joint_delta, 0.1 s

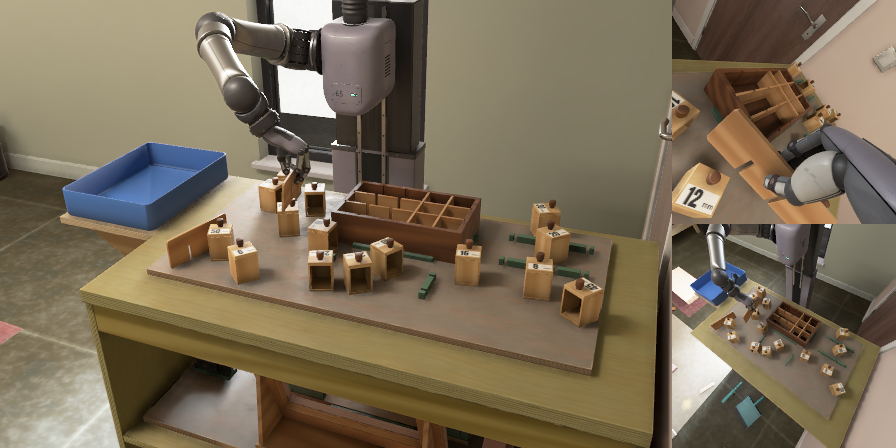R joints 112 20 59 76 -28 -57 -70, 511 45 162, 0 -1 -100, -19 98 -1, 1, tips 13 31 104, 20 45 106, 5 45 106, -9 35 49. Torso joints 764. Base. Camera 1660 656 721, -81 -37 -46, -40 92 -3

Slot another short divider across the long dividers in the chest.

R525449503578486608619499t501506498i499497499m500497498r500499501 T501 B500500500
